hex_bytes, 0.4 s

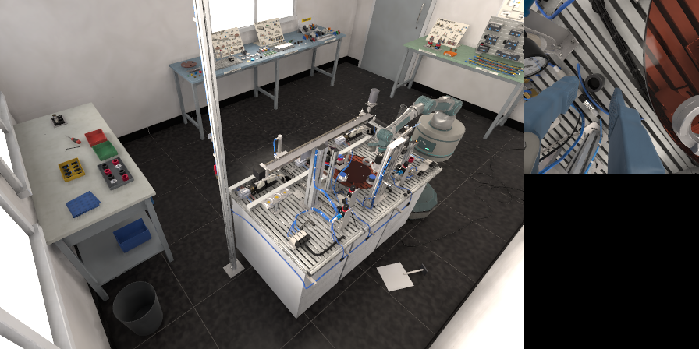R 842 1353 1544, 15 98 -10, -94 17 29, 51. Base. Camera 2240, 0 68 73, 100 0 0

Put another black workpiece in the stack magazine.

7DF7F28F1800800800674800800800
